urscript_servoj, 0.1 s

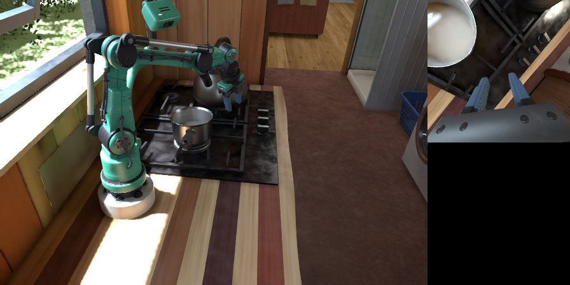R joints -44 11 106 7 75 80, 257 277 1074, 11 27 -96, 59 76 28, 34. Camera 305 -620 1529, -10 82 -56, 99 13 1
servoj([-0.7648, 0.1861, 1.8494, 0.1278, 1.3022, 1.3996])
rq_move(142)

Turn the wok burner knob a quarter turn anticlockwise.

servoj([-0.7862, 0.4083, 1.8820, 0.0764, 1.2647, 1.1701])
rq_move(147)
